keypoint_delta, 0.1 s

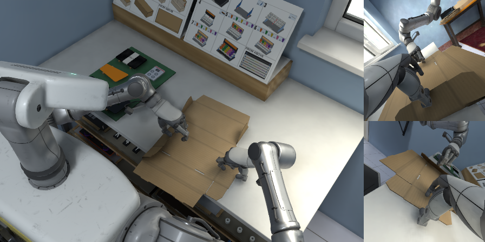R 186 1070 648, -7 100 5, -84 -8 54, 22, tips 16 26 122, 16 82 124, 6 47 80, -11 43 71. L -4 1027 767, 25 95 -16, -80 30 51, 26, tips 15 -22 120, 17 -81 123, 6 -47 81, -11 -43 71. Base. Camera 1854, 1 77 64, 100 -1 0

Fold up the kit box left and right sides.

R500503500497499501504500496t500498500i500497501m500500500r500500500 L500508500499500500507496495t499504504i500500500m500500500r500500500 B500500500
